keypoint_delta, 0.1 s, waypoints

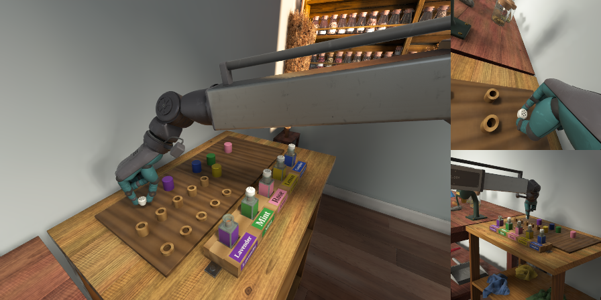R -209 325 384, 0 100 -1, -95 -1 -32, 0, tips 15 31 122, 16 60 122, 7 31 73, -8 28 67, -17 31 57. Camera 367, -1 46 89, 100 2 0

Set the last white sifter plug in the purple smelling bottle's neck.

R551474473502500507498500494t501514496i502489497m500500498r500500497l500500500
